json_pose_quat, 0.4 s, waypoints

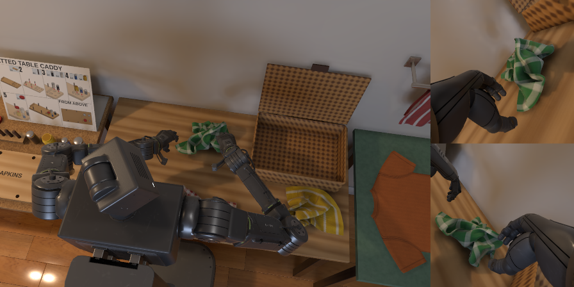R 464 -189 161, 23 11 -97, 88 40 26, 35, tips 13 15 105, 18 63 105, 3 64 105, -10 64 102, -23 66 92. L 481 22 82, 16 -8 -98, -89 42 -17, 40, tips 13 -13 104, 18 -65 105, 3 -65 105, -10 -66 102, -23 -68 92. Base. Camera -160 -248 1420, 45 6 -89, 14 -99 1
{"right": {"position": [0.464, -0.189, 0.161], "rotation": [0.069, 0.537, 0.834, 0.111], "gripper": 0.035, "thumb": [0.013, 0.015, 0.105], "index": [0.018, 0.063, 0.105], "middle": [0.003, 0.064, 0.105], "ring": [-0.010, 0.064, 0.102], "little": [-0.023, 0.066, 0.092]}, "left": {"position": [0.481, 0.022, 0.082], "rotation": [0.045, -0.533, 0.841, -0.074], "gripper": 0.040, "thumb": [0.013, -0.013, 0.104], "index": [0.018, -0.065, 0.105], "middle": [0.003, -0.065, 0.105], "ring": [-0.010, -0.066, 0.102], "little": [-0.023, -0.068, 0.092]}, "base": [0.000, 0.000, 0.000]}

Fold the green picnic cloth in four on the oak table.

{"right": {"thumb": [0.013, 0.016, 0.105]}, "left": {"position": [0.486, 0.017, 0.072], "rotation": [0.037, -0.559, 0.827, -0.059], "gripper": 0.025, "thumb": [0.013, -0.021, 0.103], "index": [0.018, -0.061, 0.105], "middle": [0.003, -0.063, 0.105], "ring": [-0.010, -0.063, 0.102], "little": [-0.023, -0.065, 0.092]}}
